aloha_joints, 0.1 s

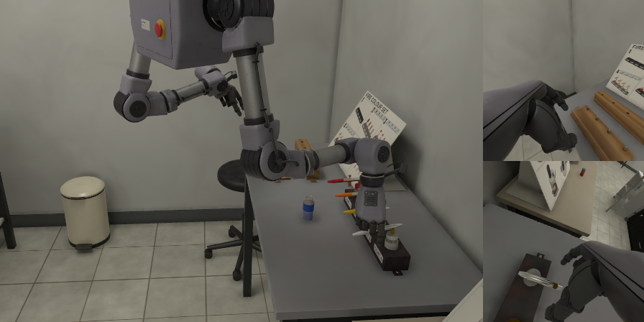R joints -5 15 93 3 -93 138, 360 -411 116, 36 24 -90, -63 -65 -42, 54, tips 15 0 125, 25 94 126, 5 44 74, -11 40 66, -27 37 59. L joints -23 1 124 -14 -58 63, 388 301 253, 36 -30 -88, -64 -77 0, 28, tips 15 -17 125, 23 -76 126, 5 -43 74, -11 -40 66, -27 -38 59. Torso joints 718. Base. Camera -587 -1111 826, 52 75 -42, 82 -57 1
[-0.399, 0.021, 2.164, -0.252, -1.019, 1.103, 0.29, 0.015, -0.017, 0.125, 0.023, -0.076, 0.126, 0.005, -0.043, 0.074, -0.011, -0.040, 0.066, -0.027, -0.038, 0.059, -0.096, 0.264, 1.622, 0.059, -1.625, 2.403, 0.56, 0.015, 0.000, 0.125, 0.025, 0.094, 0.126, 0.005, 0.044, 0.074, -0.011, 0.040, 0.066, -0.027, 0.037, 0.059, 0.718, 0.000, 0.000, 0.000]

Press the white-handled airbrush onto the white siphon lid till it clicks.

[-0.399, 0.023, 2.165, -0.250, -1.020, 1.104, 0.29, 0.015, -0.017, 0.125, 0.023, -0.076, 0.126, 0.005, -0.043, 0.073, -0.011, -0.041, 0.066, -0.027, -0.038, 0.059, -0.020, 0.180, 1.536, -0.183, -1.659, 2.317, 0.67, 0.015, -0.009, 0.124, 0.026, 0.103, 0.125, 0.005, 0.044, 0.074, -0.011, 0.041, 0.066, -0.027, 0.037, 0.059, 0.718, 0.000, 0.000, 0.000]
